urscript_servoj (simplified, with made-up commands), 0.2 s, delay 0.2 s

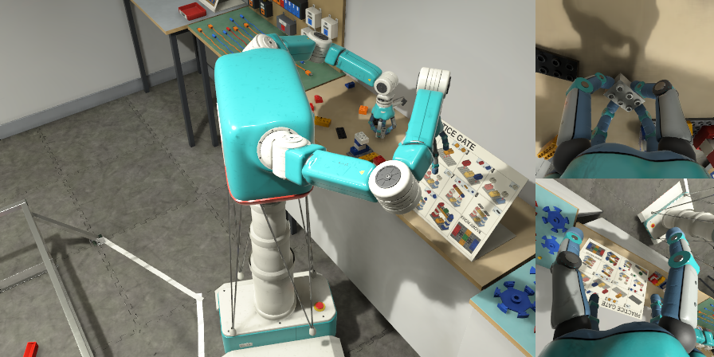R joints 86 75 -50 111 -68 110 143, 384 -293 408, -1 0 -100, -15 99 0, 126, tips 0 -73 123, 72 0 123, 0 72 123, -72 0 123. L joints 53 50 -66 84 -108 76 14, 485 293 25, 0 -1 -100, 87 -50 0, 25, tips 0 19 122, 27 0 122, 0 -19 122, -27 0 122. Torso joints 503. Base. Camera -129 -1376 1375, 7 74 -67, 99 -14 -5
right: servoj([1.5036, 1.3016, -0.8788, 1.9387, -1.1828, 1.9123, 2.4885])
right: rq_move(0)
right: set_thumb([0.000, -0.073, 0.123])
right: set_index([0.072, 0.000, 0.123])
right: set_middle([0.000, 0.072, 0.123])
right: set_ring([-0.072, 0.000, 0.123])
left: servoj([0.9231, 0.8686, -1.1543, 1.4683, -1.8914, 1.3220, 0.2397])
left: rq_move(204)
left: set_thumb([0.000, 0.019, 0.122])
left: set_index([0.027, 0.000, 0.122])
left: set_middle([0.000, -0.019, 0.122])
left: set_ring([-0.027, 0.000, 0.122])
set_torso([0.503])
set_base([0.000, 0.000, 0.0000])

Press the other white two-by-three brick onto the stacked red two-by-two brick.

left: servoj([0.9768, 0.8626, -1.1148, 1.6322, -1.8849, 1.4454, 0.6224])
left: rq_move(233)
left: set_thumb([0.000, -0.003, 0.108])
left: set_index([-0.005, 0.000, 0.105])
left: set_middle([0.000, 0.014, 0.100])
left: set_ring([0.005, 0.000, 0.104])
set_base([0.000, 0.000, 0.0006])
